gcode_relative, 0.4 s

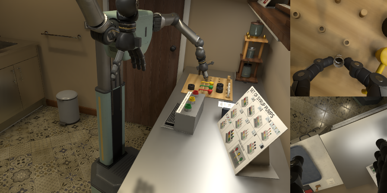R 449 -498 1321, 0 0 -100, 0 100 0, 126, tips 0 -75 145, 23 74 147, 0 74 147, -23 74 147. L 350 665 903, 26 22 -94, 66 -75 0, 16, tips 0 18 144, 23 -102 130, 0 -16 146, -23 -101 131. Base. Camera 974 -1141 1626, -51 74 -44, 82 58 3

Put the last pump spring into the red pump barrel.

T2 G91 G1 X0.7 Y-0.5 Z21.8 A0.0 B0.0 C0.0 S0.3
T2 M100 (thumb) 0.0 -4.4 -0.7
T2 M100 (index) 0.0 7.9 6.5
T2 M100 (middle) 0.0 3.0 -2.0
T2 M100 (ring) 0.0 7.9 7.1
